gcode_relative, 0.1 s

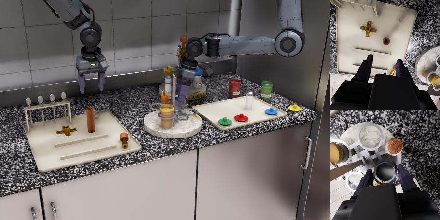R 254 10 949, 9 24 -97, 95 -32 0, 62. L 252 375 1041, 21 0 -98, 0 -100 0, 59. Base. Camera -1056 720 1522, 83 -41 -39, -44 -90 1

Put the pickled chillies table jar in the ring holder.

T1 G91 G1 X0.2 Y0.1 Z7.3
